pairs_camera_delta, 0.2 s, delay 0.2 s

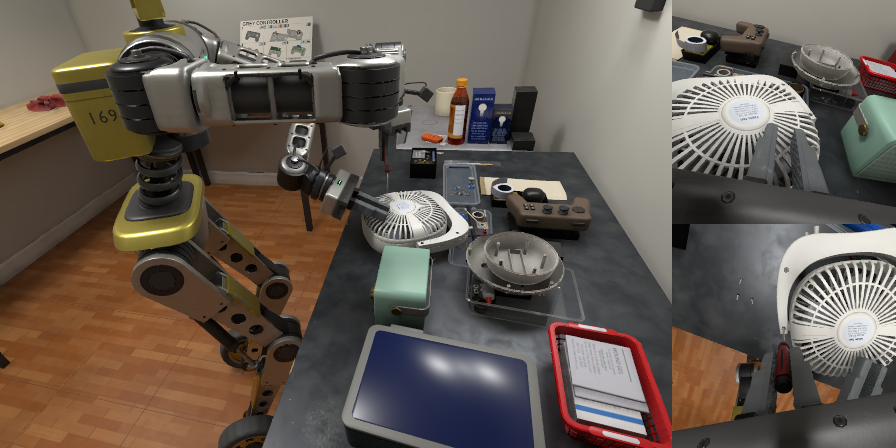R 117 -153 849, 7 82 57, 40 50 -77, 14. L 98 -26 782, 92 40 -3, -27 57 -77, 15. Base. Camera 1271, -8 -82 -57

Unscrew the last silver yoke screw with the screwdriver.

R: position x=+1 y=+6 z=+2 rotation rx=-3.8 ry=-42.9 rz=-28.9 grip=-14 | L: position x=+1 y=+6 z=+7 rotation rx=+0.3 ry=-1.1 rz=+1.3 grip=+1 | base forward=+0 left=+0 turn_left=+0.0
